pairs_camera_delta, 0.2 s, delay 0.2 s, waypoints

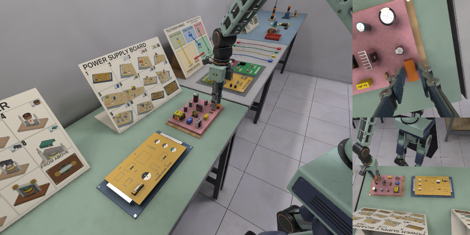R 184 -75 848, 3 78 63, 57 -53 63, 29. Base. Camera 528, -3 -78 -63

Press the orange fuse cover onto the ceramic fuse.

position x=+0 y=+6 z=+5 rotation rx=+0.0 ry=+0.0 rz=+0.1 | base forward=+0 left=+0 turn_left=+0.0
